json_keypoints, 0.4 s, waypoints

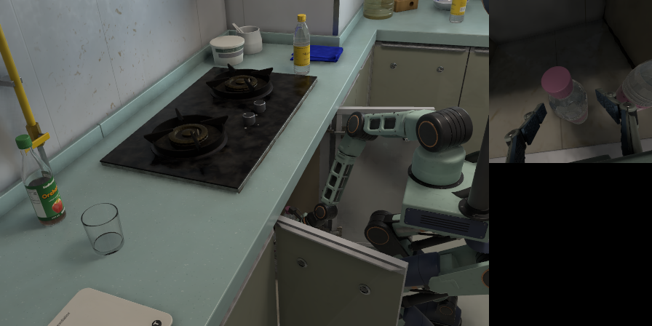R 555 -110 198, 65 5 -76, 8 -100 0, 105. Camera 57 1193 1512, 37 -76 -54, -92 -39 -7
{"arm": {"points": [477.7, -116.5, 289.4, 550.5, -47.8, 198.4, 560.0, -172.7, 197.8]}}

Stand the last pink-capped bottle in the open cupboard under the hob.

{"arm": {"points": [393.5, -114.9, 358.4, 460.1, -46.3, 262.6, 470.3, -171.0, 262.1]}}
